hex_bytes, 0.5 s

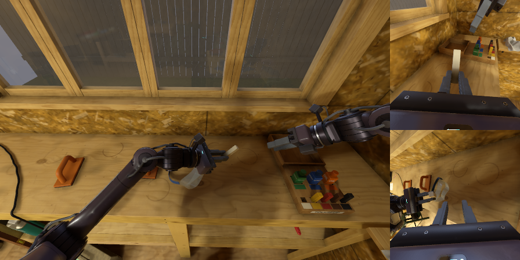R 278 410 351, -60 74 31, 80 57 20, 31. L 107 469 356, 87 37 33, 32 10 -94, 15. Base. Head 0 43. Camera 1645, 0 68 73, 100 0 0

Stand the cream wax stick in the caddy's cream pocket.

89671A8638CA8207F9B199A88B0B216499319A4E27800800800800800
